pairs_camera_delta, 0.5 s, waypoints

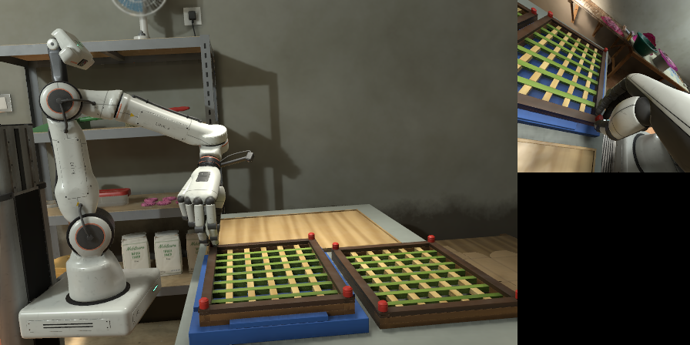R -125 176 1115, 6 99 13, -20 14 -97, 12, tips 21 49 177, 34 83 178, 9 81 177, -14 59 80, -32 59 72. Base. Camera 1171, -6 -99 -14

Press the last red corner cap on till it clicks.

position x=-2 y=-25 z=-4 grip=+13 thumb thumb_x=+0 thumb_y=-6 thumb_z=+0 index index_x=+0 index_y=+6 index_z=+0 middle middle_x=+0 middle_y=+7 middle_z=+1 ring ring_x=+0 ring_y=-1 ring_z=+11 little little_x=+2 little_y=-3 little_z=+8 | base forward=+0 left=+0 turn_left=+0.0
